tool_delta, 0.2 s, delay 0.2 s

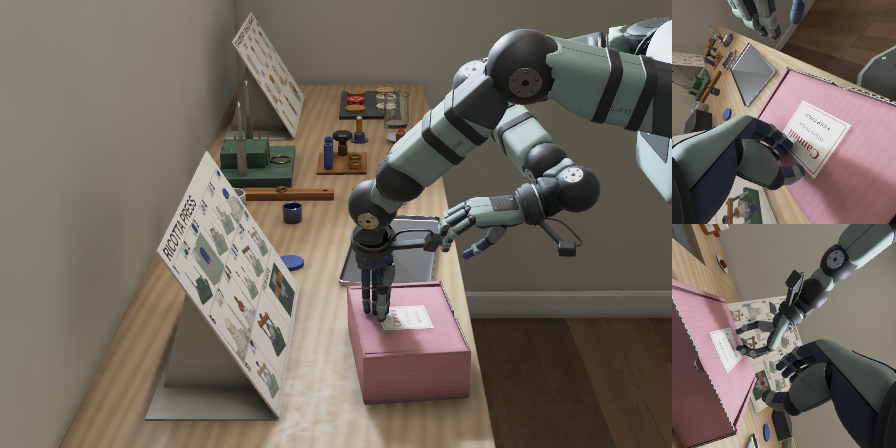R 176 621 1378, -57 79 22, -81 -50 -29, 30, tips 12 18 104, 18 61 105, 3 60 105, -10 61 102. L 56 692 1312, -1 97 -24, -4 -24 -97, 25, tips 12 -21 104, 17 -57 105, 3 -58 105, -11 -58 103. Base. Camera 1638, -1 39 92, 100 2 0

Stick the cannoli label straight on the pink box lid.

R500501502500500500501t500500500i500500500m500500500r500500500 L508495491498502493505t500500500i500492501m500500500r500500500 B500500500
